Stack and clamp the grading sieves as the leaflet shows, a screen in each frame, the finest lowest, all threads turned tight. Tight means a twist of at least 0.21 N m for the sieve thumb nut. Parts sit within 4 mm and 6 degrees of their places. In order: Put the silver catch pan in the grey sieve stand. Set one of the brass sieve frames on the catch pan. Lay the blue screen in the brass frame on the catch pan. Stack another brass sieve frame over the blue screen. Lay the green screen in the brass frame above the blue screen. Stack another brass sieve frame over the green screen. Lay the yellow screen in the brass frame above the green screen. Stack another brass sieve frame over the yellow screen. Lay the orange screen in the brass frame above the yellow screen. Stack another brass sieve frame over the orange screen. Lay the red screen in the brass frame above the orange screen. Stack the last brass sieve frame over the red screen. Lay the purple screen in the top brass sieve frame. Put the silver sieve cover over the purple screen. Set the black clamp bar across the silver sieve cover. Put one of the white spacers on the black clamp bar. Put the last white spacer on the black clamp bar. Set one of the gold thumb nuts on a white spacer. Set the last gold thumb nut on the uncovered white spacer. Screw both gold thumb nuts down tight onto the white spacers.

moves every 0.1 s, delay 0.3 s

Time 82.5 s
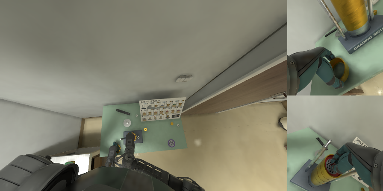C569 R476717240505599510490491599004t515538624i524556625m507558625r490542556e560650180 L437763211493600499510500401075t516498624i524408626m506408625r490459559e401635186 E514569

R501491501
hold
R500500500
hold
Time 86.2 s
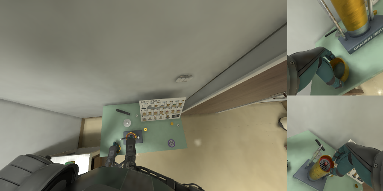C569 R482705229504599510491491599024t515528625i524566625m507567625r490540566e569648173 L438762211493600499510500401075t515498624i524408626m506408625r490458556e400634185 E514569

R550528489500503499500e537485495 L526453497501503500500e484481488
R551529496500503500500e535486499 L530452496501503500500
R550529500501502500500e532486502 L533452497501504500500
R550529502501502499500e530486503 L534453497500503500500
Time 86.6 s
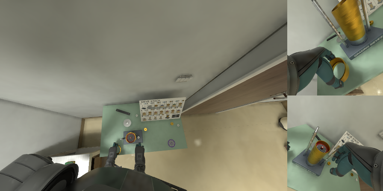C569 R500713219506599509495491599024t515528625i524566625m507567625r490540566e584642168 L444746210493600499508500400075t515498624i524408626m506408625r490458556e393626180 E514569

R551529502e527486504 L536455499500503500500
R551529504e525486505 L537456503
R551529505e523486506 L538458511
R550529506e520487506 L537461518
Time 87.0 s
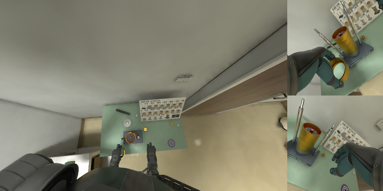C569 R518723219506599510497490599024t515528625i524567625m507567625r490540566e594638168 L455729209493600499504499400075t515498625i524408626m506408625r490458556e391622176 E514569

R550528506e518488506 L533467530501499500500
R551528505500499500500e516489506 L528474539501497500500
R551528506500498500500e514491507 L519484546500496500500
R551528505500497500500e511493508 L509492548500496499500
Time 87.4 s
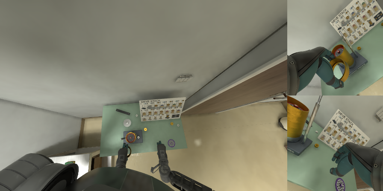C569 R541737222506599509497491600024t515528625i524567625m507567625r490540566e605631171 L472711216493600500503500400075t515498625i524408626m506408625r490458556e396621171 E514569

R548527505500497500500 L501497540500496499500
R544525504500497500500 L498500528
R535520503500497500500 L498501514
R525513502 L499500505501500500500
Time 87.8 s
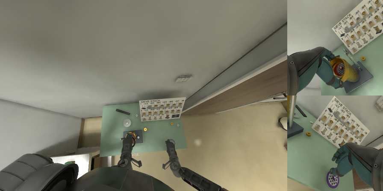C569 R562748224506599510494491599024t515528625i524567625m507567625r490540566e610628174 L477706234493600499509500400075t515498625i524408626m506408625r490458556e403628174 E514569

R512507501500499500500
L500500499
hold
hold
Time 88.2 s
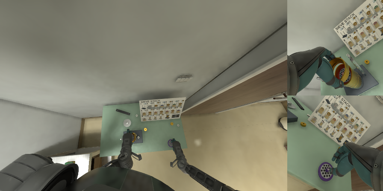C569 R573754225506599509491491599024t515528625i524567625m507567625r490540566e610628176 L476707238493600499510500400075t515498625i524408626m506408625r490458556e403629175 E514569

R500507499 L499508501
R499515499 L498515502499499500500
R498521499 L497517502
R499522500t500506500i500495500m500496500 L498514501
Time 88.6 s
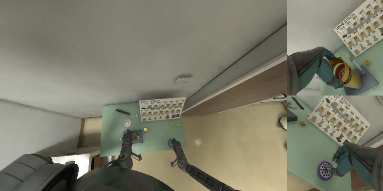C569 R573755225506599510491491599024t515528625i524567625m507567625r490540566e610629176 L476708238493600500510500400075t515498625i524408626m506408625r490458556e403629175 E514569

R500520500 L499512499
R499516500t500506500i500495500m500496500 L501510499
R499509500t500505500i500495500m500496501 L501506500
Rt500505500i500495500m500496500
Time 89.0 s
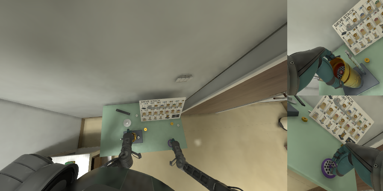C569 R573763225506599510491491599017t515531625i524563626m507564625r490540566e603635178 L475714238493600499510499401075t515498625i524408626m506408625r490458556e405631177 E514569

R501501500t500505500i500494500m500495500
Rt500505500i500494500m499500500
Rt500500499 Lt501484500i499507500m500508500r500499500
Rt501508497i499497498m499495498 Lt500495500i500502500m500503500
